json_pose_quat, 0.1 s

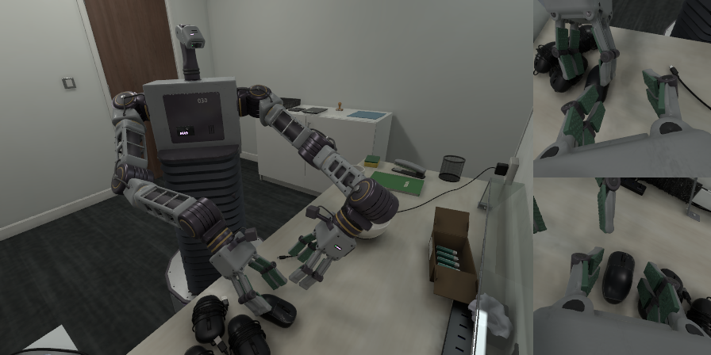R 741 210 56, 42 61 -67, 82 -57 0, 67. L 697 291 84, -10 -63 -77, -99 16 0, 74. Camera 1167 181 544, -90 8 -42, 11 99 -4
{"right": {"position": [0.741, 0.210, 0.056], "rotation": [0.190, -0.808, -0.425, -0.362], "gripper": 0.067}, "left": {"position": [0.697, 0.291, 0.084], "rotation": [0.259, 0.610, -0.716, 0.219], "gripper": 0.074}}

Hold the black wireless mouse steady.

{"right": {"position": [0.742, 0.210, 0.040], "rotation": [0.189, -0.808, -0.424, -0.363]}}
